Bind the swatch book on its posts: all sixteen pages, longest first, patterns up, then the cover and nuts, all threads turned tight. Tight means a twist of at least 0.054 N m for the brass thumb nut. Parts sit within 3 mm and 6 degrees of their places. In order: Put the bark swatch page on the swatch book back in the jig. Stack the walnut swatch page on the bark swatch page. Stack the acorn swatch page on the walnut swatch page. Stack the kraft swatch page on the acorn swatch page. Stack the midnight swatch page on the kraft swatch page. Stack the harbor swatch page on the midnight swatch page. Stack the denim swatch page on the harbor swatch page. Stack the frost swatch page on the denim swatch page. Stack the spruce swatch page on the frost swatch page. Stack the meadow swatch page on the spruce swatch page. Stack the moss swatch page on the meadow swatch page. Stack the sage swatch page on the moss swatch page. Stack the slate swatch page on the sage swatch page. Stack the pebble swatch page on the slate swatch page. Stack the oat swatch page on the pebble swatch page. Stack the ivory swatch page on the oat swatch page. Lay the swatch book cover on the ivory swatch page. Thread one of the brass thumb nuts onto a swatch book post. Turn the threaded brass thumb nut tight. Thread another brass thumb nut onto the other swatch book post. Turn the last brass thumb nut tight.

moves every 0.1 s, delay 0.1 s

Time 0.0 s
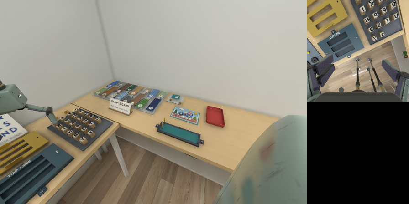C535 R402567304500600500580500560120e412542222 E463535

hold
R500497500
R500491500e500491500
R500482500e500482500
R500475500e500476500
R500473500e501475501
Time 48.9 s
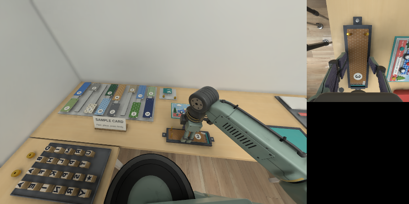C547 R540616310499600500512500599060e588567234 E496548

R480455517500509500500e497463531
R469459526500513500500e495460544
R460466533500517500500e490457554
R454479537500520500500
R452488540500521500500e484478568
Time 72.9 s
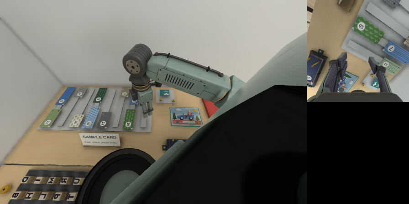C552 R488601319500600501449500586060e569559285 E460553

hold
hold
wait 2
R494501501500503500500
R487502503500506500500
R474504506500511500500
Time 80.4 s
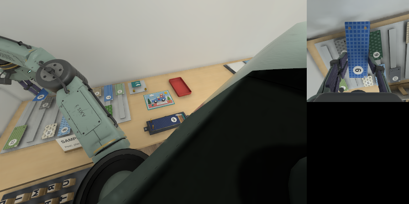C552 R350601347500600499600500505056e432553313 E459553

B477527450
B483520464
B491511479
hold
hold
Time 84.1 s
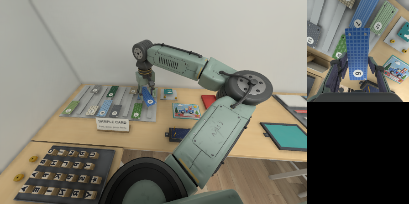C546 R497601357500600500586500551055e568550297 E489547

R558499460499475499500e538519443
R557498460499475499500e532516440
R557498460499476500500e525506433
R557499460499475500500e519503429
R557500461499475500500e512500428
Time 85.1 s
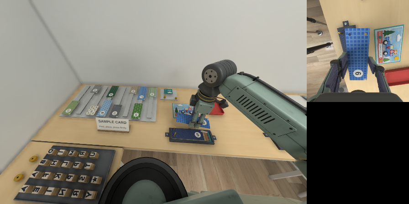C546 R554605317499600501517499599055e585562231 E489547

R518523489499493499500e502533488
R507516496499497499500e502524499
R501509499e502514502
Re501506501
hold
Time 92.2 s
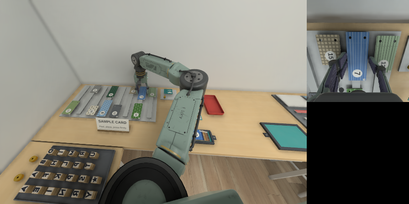C546 R480626397500600500600500493060e537559327 E489547

hold
hold
R501500500500500500488
hold
R500500500
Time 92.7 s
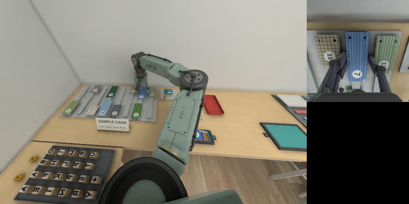C546 R481627397500600500600500493056e537560327 E489547

hold
hold
R500500500500500500492
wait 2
R500495500
R501487500
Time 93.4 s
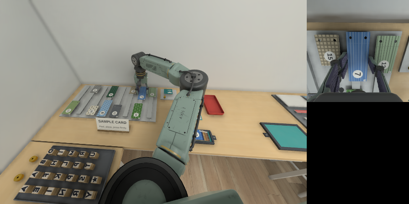C546 R480626397500600500600500493055e537560327 E489547

R502475498500499500500e500485496
R505464494500497500500e504480492
R511455486500493500500e511476487
R518452478500488500500e520475480
R527456468500483500500e530477472
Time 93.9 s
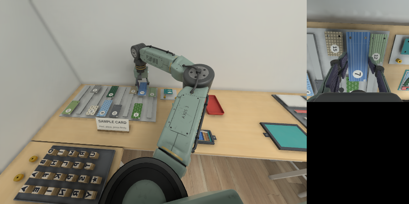C546 R484610393500600500600500501055e542549322 E489547

R534465459499478500500e538483465
R539478453498475500500e542491460
R541487451499474500500e543497457
R543495448499473500500e544504453
R544498447499472500500e542508450
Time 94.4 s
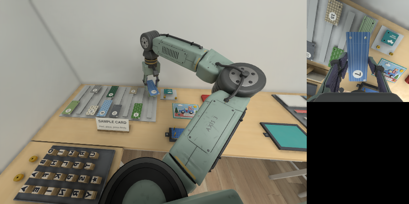C546 R505596368500600501589499545055e564545300 E489547

R543501448498472500500e538512449
R543501449498473499500e534515447
R543503448499472499500e531519444
R543505448499472500500e528524441
R542509449499473500500e521515435
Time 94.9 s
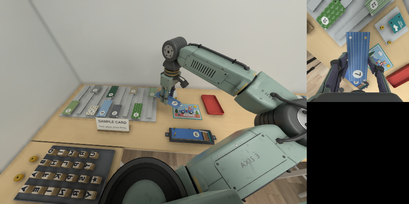C546 R524596344501600501561498579055e581553271 E489547

R542513449499473500500e514509430
R540519451499474500500e507506429
R538524454499476500500e503514434
R531527462499480500500e501523448
R523526473499485500500e501527463
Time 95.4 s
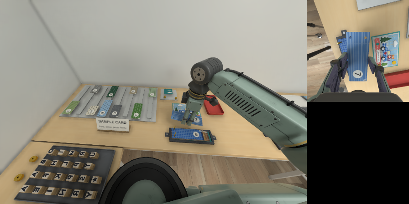C546 R545605319500600501520499598055e586561237 E489547

R515521483499490499500e500519477
R508513490500495499500
R503506495
R501502499500499500500
hold
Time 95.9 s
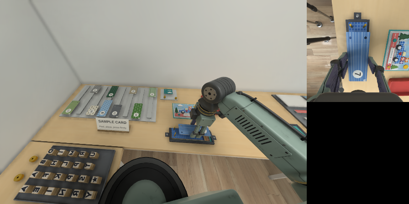C546 R551613312500600501507499600055e585567230 E489547

hold
R495500500
R491500500
R487500501
R486500502
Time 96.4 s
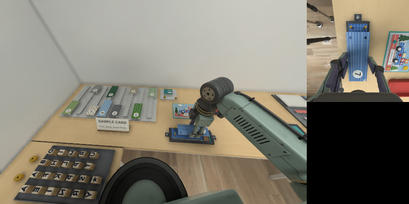C546 R548613313501600501507499600055e586566232 E489547

R487501501
R491501500
R495501500
R497502501
R499503501
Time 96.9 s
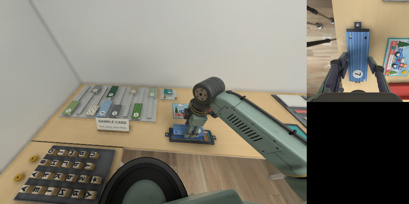C546 R543613313500600501507499600055e586566234 E489547

R500503500
R500505500
R500509500e500502499
R500513500e500503499
R500516499e500506499
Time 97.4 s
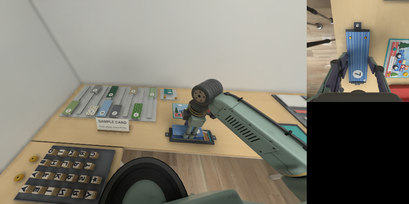C546 R543617313500600500507500600055e586567234 E489547

R500516500e501509498
R500513500e500506500
R500508500
R500504500500501500510
R500502500500500500505
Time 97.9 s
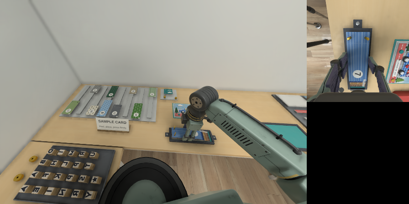C546 R543623313500600501507499600055e586570234 E489547

R500501500500500500500
R500500500
hold
hold
R500494500
R499487500
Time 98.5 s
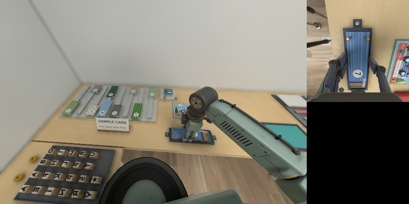C546 R543622313500600501507499600060e586570234 E489547

R494476502500502500500
R488468505500505500500e499478513
R475464510500510500500e498469526
R462466515500514500500e496464538
R449472520500518500500e492460550
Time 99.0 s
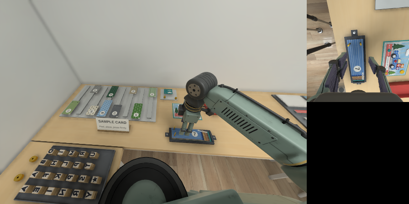C546 R531605318501600501523499597060e585558244 E489547

R443482522500521501500e486460555
R440490523499522501500e483469562
R437495524500523501500e481486571
R437499525500523501500e478499575
R438500524500523501500e473504573
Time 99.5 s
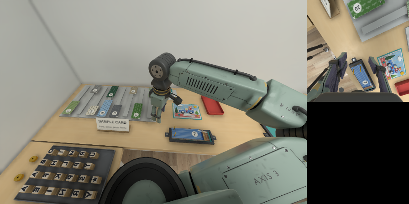C546 R502601329501600500556500583060e576545278 E489547

R438501524500523501500e466502568
R437503524501523501500e460507566
R438506524501523500500e456505559
R438508524501523501500e452511556
R438512524501523501500e450510549
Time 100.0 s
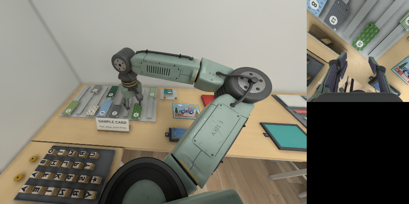C546 R470602341501600500585500553060e554547311 E489547

R439516524500523501500e447504541
R440519524500522501500e445500534
R442521523501522501500e446503529
R442524523501522500500e445507526
R445527522501520500500e446510522
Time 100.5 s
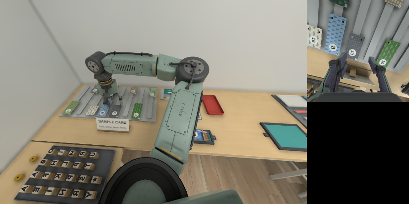C546 R439612353500600499599500516060e526549329 E489547

R453526519501517501500e455511516
R463522516501514501500
R476516511501510501500
R485511507501506500500
R494506504
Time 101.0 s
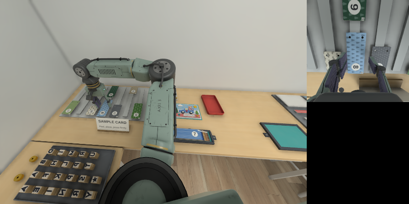C546 R422621359500600499600500493060e508554335 E489547

hold
hold
hold
R501503500
R501507500
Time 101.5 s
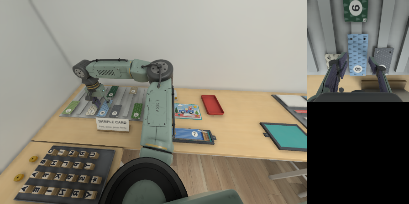C546 R421622360500600500600500493060e508554335 E489547

R501510500
R500510500
R500508500
R500505500
R500503500
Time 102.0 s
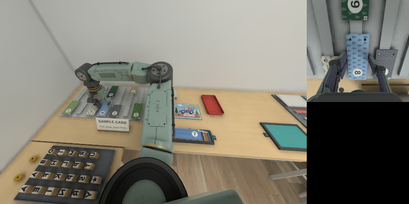C546 R421626360500600500600500493060e508557336 E489547

hold
hold
R500500500500500500488
hold
hold
hold
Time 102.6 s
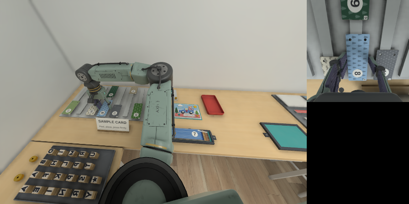C546 R421627360500600500600500493055e508557336 E489547

hold
R500500500500500500492
hold
hold
R500494500
R501488499
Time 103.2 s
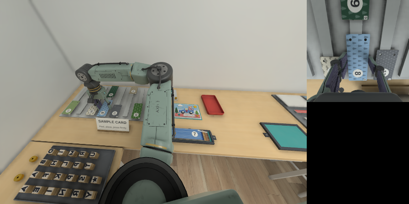C546 R421626360500600500600500493055e508557336 E489547

R504476499500499500500e504487496
R508467497500497500500e509481493
R517459494500494500500e518478490
R529459489500490500500e529489491
R542463485500486500500e542499490
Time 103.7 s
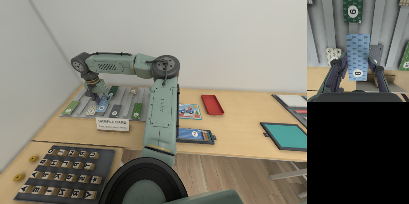C546 R428609357500600500600500502055e515549332 E489547

R552471482500482500500
R558481479499480499500
R559490478499479499500
R561496478499478499500e556503470
R562499478499478499500e556501464
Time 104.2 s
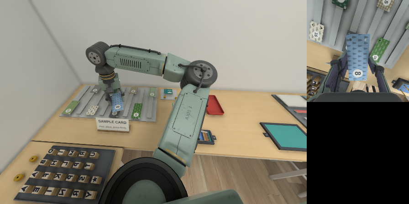C546 R457599347499600501593500536055e543550321 E489547

R563501477499478499500e554507461
R562501477499479499500
R561502477499479499500e548516455
R562501477499478499500e546511447
R562501477500478499500e542503438
